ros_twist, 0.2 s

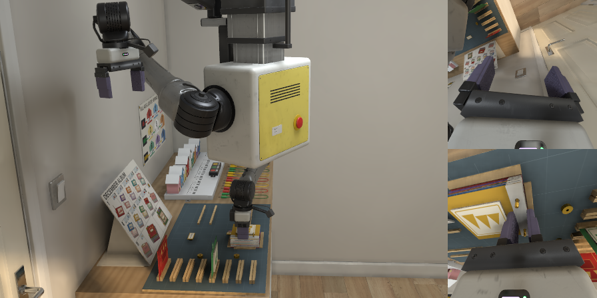R 180 -139 58, 1 1 -100, -54 84 0, 19. L 140 391 671, -3 -1 -100, -1 100 -1, 94. Base. Camera -829 1178 855, 61 -74 -27, -78 -63 -3

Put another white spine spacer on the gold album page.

right_twist: {linear: {x: 0.000, y: 0.000, z: 0.000}, angular: {x: 0.00, y: 0.00, z: 0.00}}
right_gripper: {position: 0.000}
left_twist: {linear: {x: 0.000, y: 0.000, z: 0.000}, angular: {x: 0.00, y: 0.00, z: 0.00}}
left_gripper: {position: 0.094}
cmd_vel: {linear: {x: 0.000, y: 0.000}, angular: {z: 0.00}}
